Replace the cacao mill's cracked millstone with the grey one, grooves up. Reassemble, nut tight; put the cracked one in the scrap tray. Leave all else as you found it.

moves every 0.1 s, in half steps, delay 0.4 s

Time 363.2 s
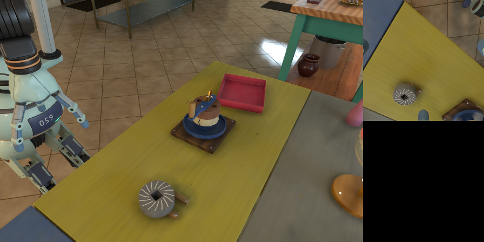C540 R425599368500600499544501590142t500418647i571541647m429541647e383493431

hold
B501502500
B505506500
B511512500
B516518500
B520523500
B524528500
B527531501
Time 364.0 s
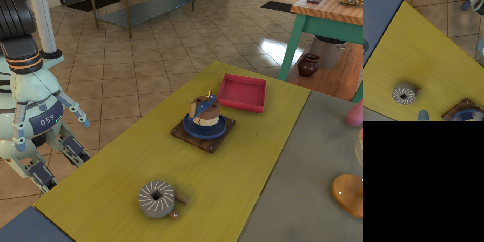C540 R426599368501600499544500590142t500418647i571541647m429541647e384493431

B529533501
B530535500
B531535500
B531535500
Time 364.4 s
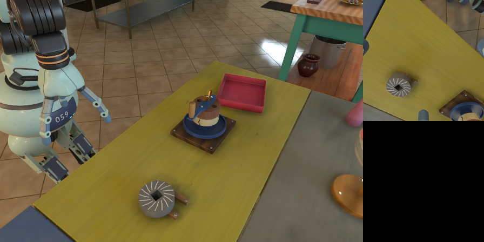C540 R439599374501600499544500590142t500418647i571541647m429541647e396493436

B529533500
B526531500
B523527501
B519522501
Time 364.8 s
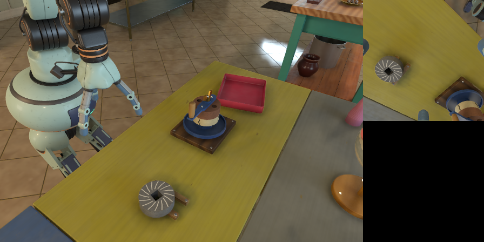C540 R458599382501600499544501590142t500418647i571541647m429541647e414493444

B515517500
B510512500
hold
hold
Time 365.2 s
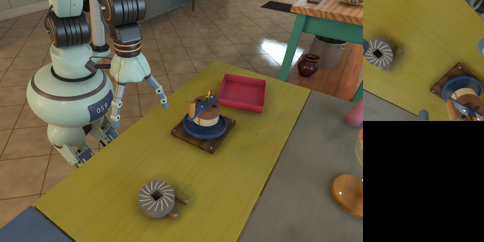C540 R474599389500600499544501590142t500418647i571541647m429541647e430493451

hold
hold
hold
hold
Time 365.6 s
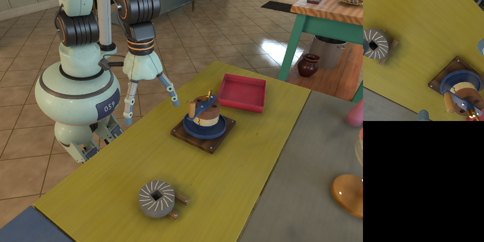C540 R479600391500600499544501590142t500418647i571541647m429541647e437493454

hold
R509502509502504500500t500502500i498499500m502499500
R522502520502510500500t500512500i490494500m510494500
R543504536500518500500i490494500m510494500
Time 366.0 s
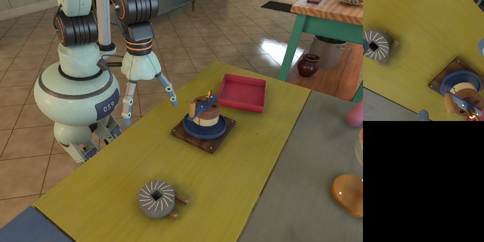C540 R479599391500600499544501590142t500418647i571541647m429541647e437493454

R560506551500526500500t500510499i491495499m509495499
R575508565500532500500t500507499i491495499m509495499
R582510569500536500500t500505500i490495500m510495500
R584510572500536500500t500505500i489494500m511494500
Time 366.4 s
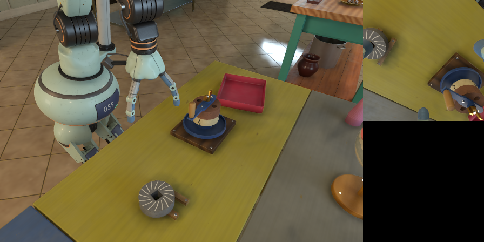C540 R482600394500600500548500587132t500426647i564537647m436537647e437493454

R586510572502536500500t500506500i489494500m511494500
R586508572502536498500t500508500i490494500m510494500
R584510570500536498500t500509500i490494500m510494500
R579514565500534500500t500509500i490494500m510494500
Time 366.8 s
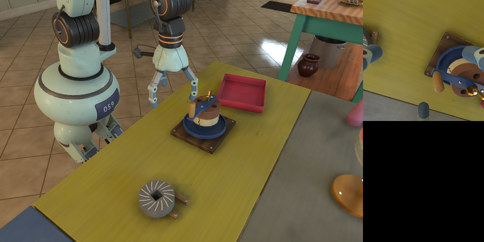C540 R499602408500600499568501573108t500435646i552530647m448530647e441494456

R567520558500530500500t500509500i490494500m510494500
R551528543500522498500t500508500i495497500m505497500
R536538529502516498500t500512500i496497500m504497500
R517550514t500512500i497498500m503498500
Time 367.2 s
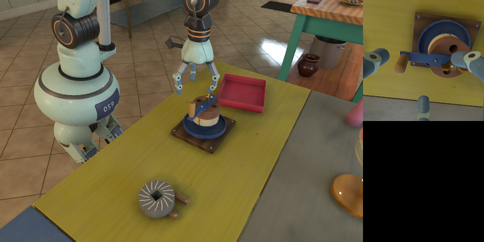C540 R517604423500600499585501553082t500445646i540523647m460523647e449496458

R506558505t500512500i492495500m508495500
R500550500t500512500i489494500m511494500
R498536500t500512500i489494500m511494500
R498518500t500512500i490494500m510494500
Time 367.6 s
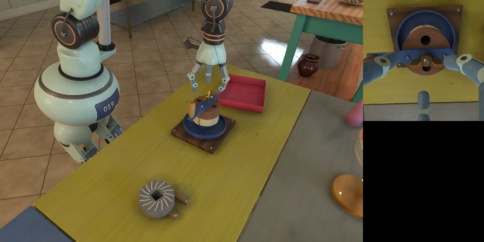C540 R527611432500600500592500539062t500458647i533519647m467519647e458501458

R500504500t500510500i495497500m505497500
Rt500505500i496498500m504498500
Ri497498499m503498499
Rt500506497i489494495m510494495
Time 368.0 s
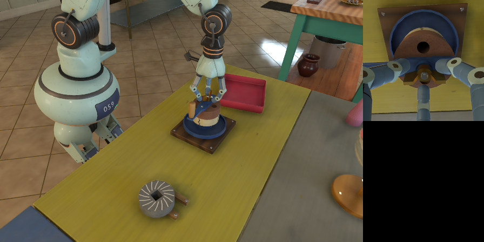C540 R528621432500600500592500539035t500473647i521512647m479512647e463504456

Rt500512494i483490491m517490491
Rt500515493i480489488m520489488
Rt500509496i483492491m517492491
hold
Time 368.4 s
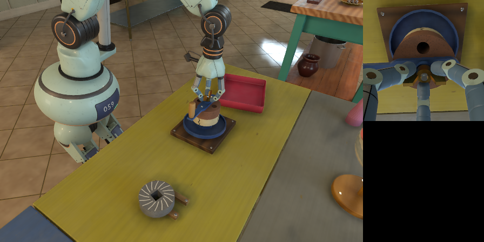C540 R528621432500600500592500539022t500480646i517509647m484509646e463504456

hold
R500500500500454500500
R500500500500410500500
R502500498500394498500t500509496i485490491m520494490
R504502496500388498500t500508496i490490493m517494492
R504502496500388500500t500503499i497497499m507499498
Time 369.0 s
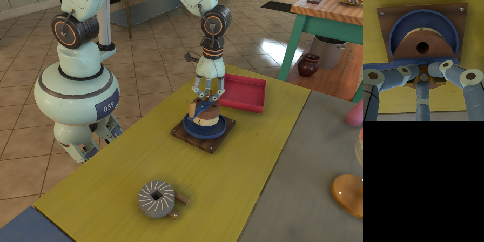C540 R528621432500600500592500539015t500485645i514507646m486507645e463504456

R504502498500394500500t500499500i500502500m498500500
R502504498500414500500t500497500i501503500m496501500
R502504500500442500500t500495500i503504499m495502500
R493500511500470500500t500480501i517510500m485511500
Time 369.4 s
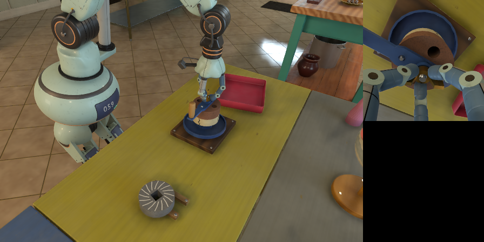C540 R527621432500600500543500591015t500485645i512508645m484505646e463504457

R482496523t500467500i525513500m479515500
R475494528t500471500i521510501m484513500
R480494526t500489500
R511496517502502500500t500502501
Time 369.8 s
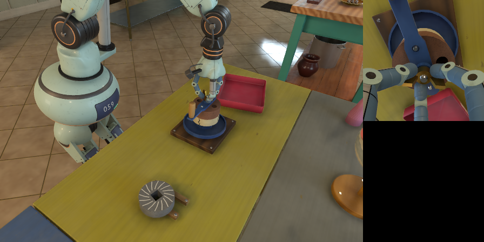C540 R528621432500600500482500598022t500482645i514511646m480506646e464505456

R541498510i501500500
R548500524500504500500
R534500545
R497498556500504500500t500502500
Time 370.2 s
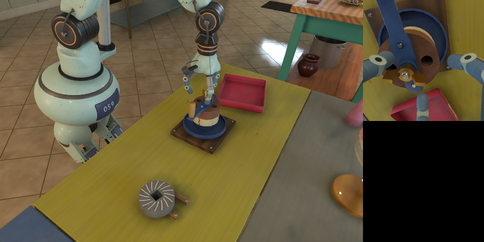C540 R524620437500600499478501597075t500450646i538522646m462521646e460502459

R468498547500504500500
R448500520500504500500t500504500
R443500491500504500500
R459500460502506500500
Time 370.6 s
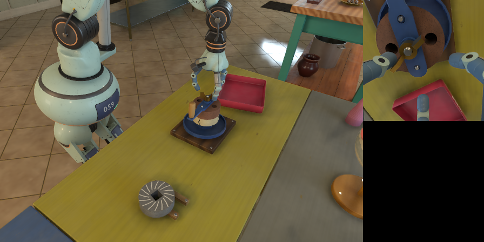C540 R532620443500600500480500598075t500453647i539523646m461522646e465504461

R485500442502506500500
R521500444500506500500
R547500462t500497500
R561500493500504502500
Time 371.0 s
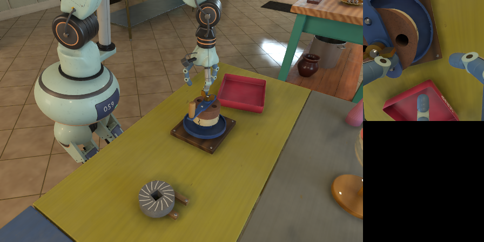C540 R523620448500600499483501598073t500456647i539523646m461522646e458500463

R556500525500504500500t500497500
R532500551500504500500t500498500
R499498560500504500500
R468498547500504500500
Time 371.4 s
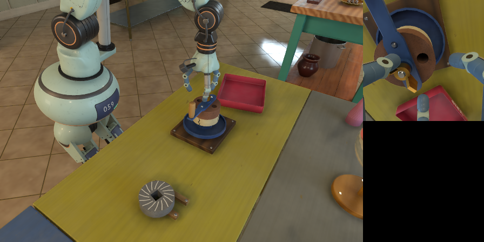C540 R525619437500600500486500599072t500458647i539523646m461522646e461502459

R448498524500504498500
R445500491500504500500t500504499
R455500462500506500500
R487500445500506500500t500501500
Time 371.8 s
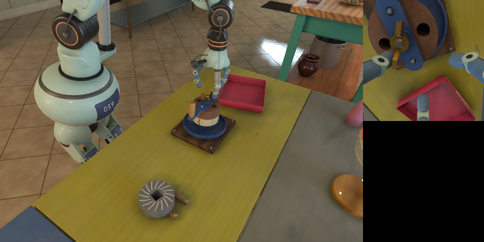C540 R532619446500600500490500599076t500452647i539523646m461522646e465504462

R517500441
R545500462500504502500t500497501
R561500491500506500500
R554500525500506500500t500497500
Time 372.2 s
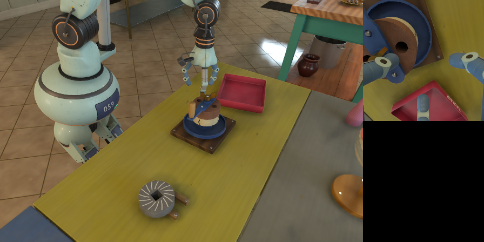C540 R522619446501600500493500600072t500457646i539523646m461522646e458500462

R534500549500504500500
R499500556500504500500
R471500552t500502500
R450498524500504498500t500503500
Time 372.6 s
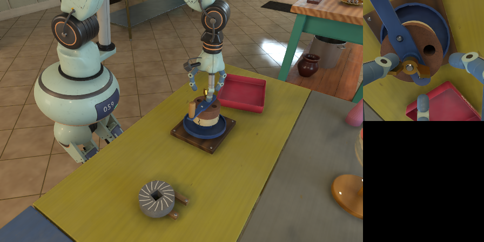C540 R530619438500600500497500600073t500456647i539523646m461522646e463504459

R442498493500504498500
R459500462500504500500
R485500444502504502500
R519500445502504502500
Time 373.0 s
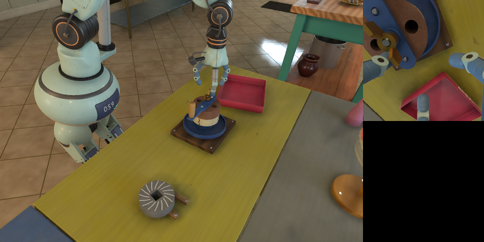C540 R531619448500600500500500600075t500453646i539523646m461522646e464503463

R544500460500504500500
R555500493498504500500
R550500520498504500500
R530500521
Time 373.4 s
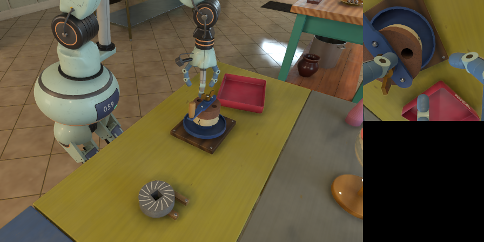C540 R522619442500600500503500600074t500455646i539523646m461522646e458500461

R509500511500502500500
R500500502
hold
R500500498
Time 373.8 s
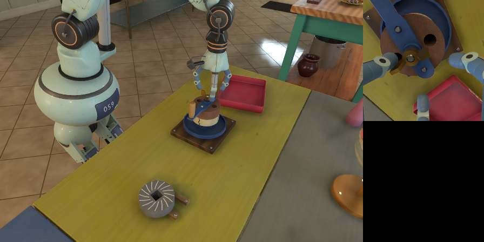C540 R533619439500600500506500600074t500455646i539523646m461522646e465505459

R495502492
R487504483
R480506472
R475508464t500506500i495497500m505498500
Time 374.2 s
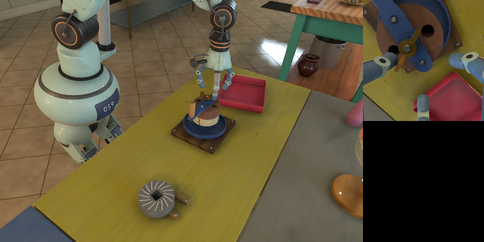C540 R534619441500600500507500600074t500455646i539523646m461522646e466505460

R479506468t500512500i490494500m510495500
R486504479t500512500i490494500m510494500
R493502489t500512500i490494500m510494500
Rt500512500i490494500m510494500
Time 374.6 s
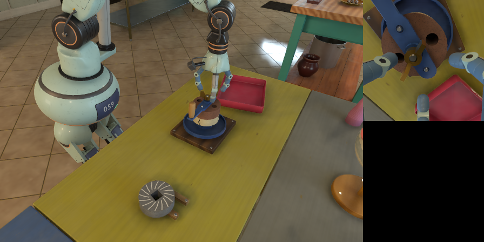C540 R531619437500600500507500600074t500455646i539523646m461522646e465505458

Rt500512500i490494500m510495500
Rt500512500i490494500m510494500
Rt500512500i490494500m510494500
Rt500505500i490494500m510494500
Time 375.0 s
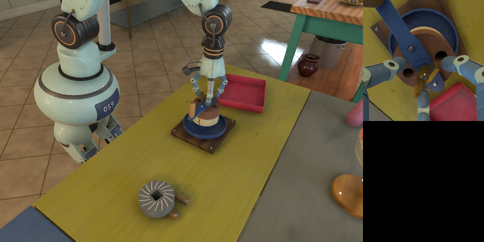C540 R528620432500600500507500600049t500468647i528517646m471516646e464505456

Rt500500499i500500499m505497500
Rt500505498i497497498m502498498
Rt500509496i493495495m505496495
Rt500510496i491493495m505495495
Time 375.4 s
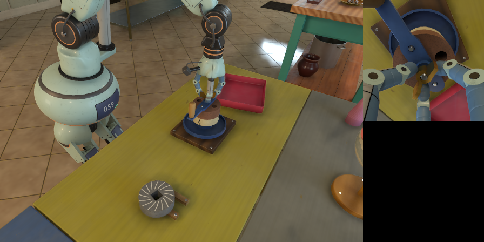C540 R528620432500600500507500600022t500483647i517510647m483510647e464505456

Ri492493496
Rt500508497i493493496m505495497
hold
Ri494492496
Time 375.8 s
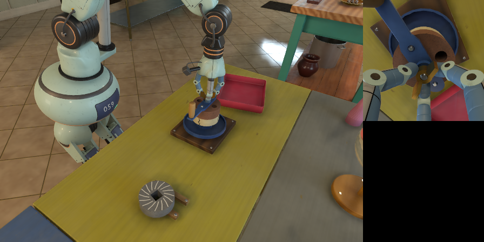C540 R528620432500600500507500600018t500484647i515510647m486509646e464505456

R500500500500498500500
R500496500500492500500
R500490500500486500500
R500478500500488500500
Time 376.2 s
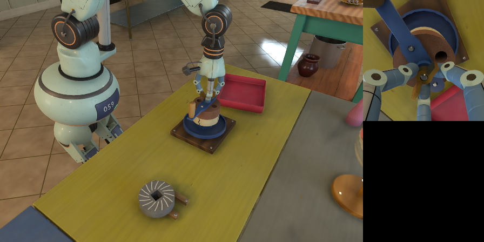C540 R528620432500600500507500600017t500484647i514510646m486509646e464505456

R496468504m504495498
R479470512500506500500
R460478525500518500500
R440488539500528500500
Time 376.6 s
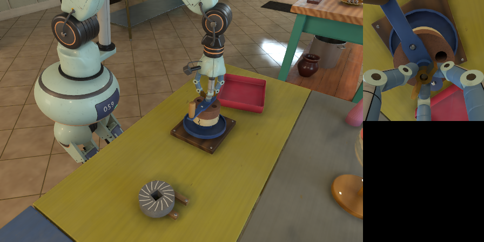C540 R528619432500600500500500600017t500484647i514509646m486509646e463504457

R428498548500534500500
R423506550500538500500
R426514548502538500500
R436528541502538502500
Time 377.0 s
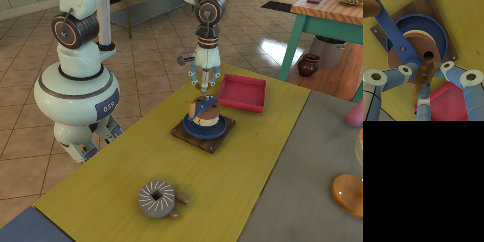C540 R522613436500600500508500600017t500484647i514509646m486509646e457500459

R445540535500538502500t500509496i495492496m503495498
R455554530500538502500
R464566523500536500500
R475582514500536500500
